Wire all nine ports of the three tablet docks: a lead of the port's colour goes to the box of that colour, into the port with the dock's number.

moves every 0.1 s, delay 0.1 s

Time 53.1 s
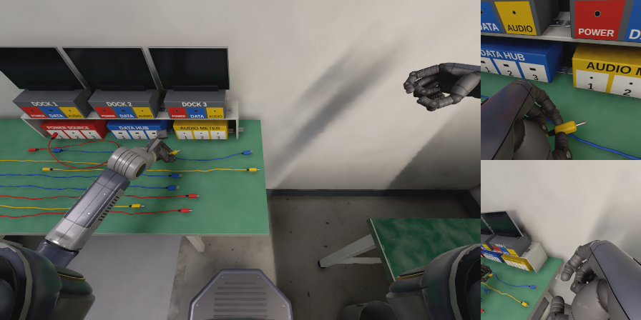C554 R596568340419556484481500598011t517529607i518566608m506543574r490540566l478539560e625571254 L439642358540587530560500420001t516465606i518443608m507455563r490457556l478458551e399613251 E500554

L505497500500482501500
L504497500500482501500
L505497501500481500500t501488494
L505497501500481500500
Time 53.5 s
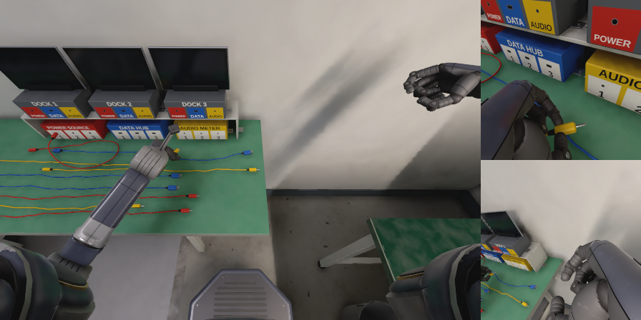C554 R596568340419556484481500598011t517529607i518566608m506543574r490540566l478539560e625571254 L440641358531587539577501437001t515465606i518443608m507455563r490457556l478458551e407618256 E500554

L505497501500481500500e513500524
L505497501500482500500t500488494i503514491e512497525
L504499503500482500500e513496526
L503501506500483500500e513495528
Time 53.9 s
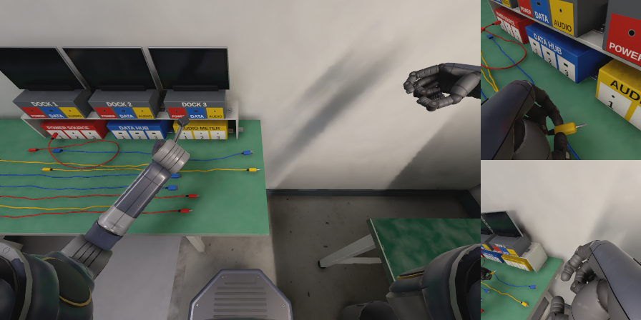C554 R596568340419556484481500598011t517529607i518566608m506543574r490540566l478539560e625571254 L442639359519587546592500461001t515465606i518443608m507455563r490457556l478458551e413619266 E500554

L503503511500484500500
L502505516500486500500
L501507520500488500500
L500508521500489500500
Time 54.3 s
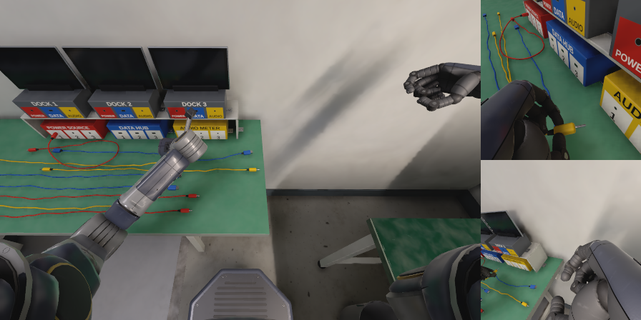C554 R596568340419556484481500598011t517529607i518566608m506543574r490540566l478539560e625571254 L443641364506587549599500488001t513465606i519443608m507455563r490457556l478458551e419616278 E500554

L500507520501490500500
L501506517501492500500
L500505511500494500500
L499502504
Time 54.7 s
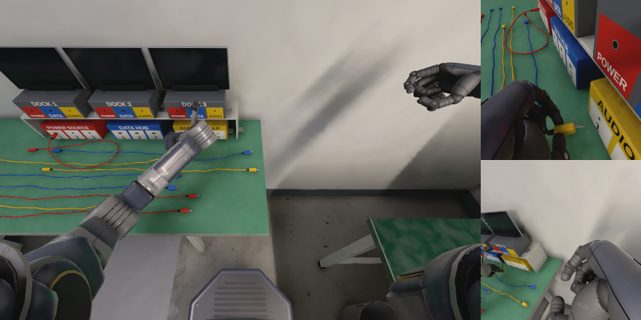C554 R596568340419556484481500598011t517529607i518566608m506543574r490540566l478539560e625571254 L444644373498587550600501503001t513465606i519443608m507455563r490457556l478458551e426612287 E500554

hold
hold
hold
hold
